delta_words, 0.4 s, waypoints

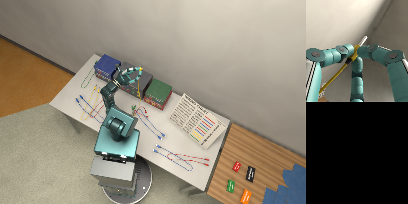R -12 977 729, 78 -61 14, -15 -40 -90, 9, tips 0 -15 152, 8 5 150, -13 8 152. Base. Camera 2449, 7 88 47, 100 -8 0

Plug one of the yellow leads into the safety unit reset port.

R up 43 near 1 tipaway 0 close 9t500507497i497498498m508494495
